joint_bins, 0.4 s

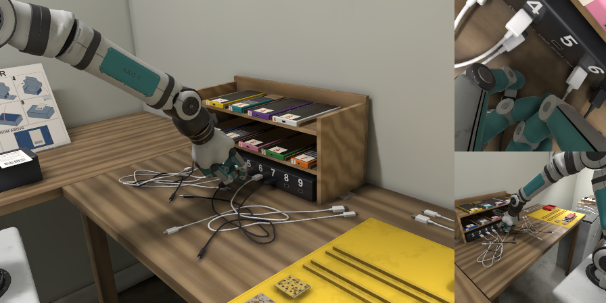R joints -9 14 113 3 24 99, 649 100 23, 49 10 -87, -1 -99 -12, 22, tips 0 -23 146, -21 7 90, 12 17 147, 13 3 115, 9 -8 116. Torso joints 450. Base. Camera 159 -779 459, 45 82 -34, 86 -50 -7

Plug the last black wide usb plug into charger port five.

129 130 131 129 123 126 37 128 128 128 128 128 128 128 128 128 128 128 128 128 128 128 128 128 128 128
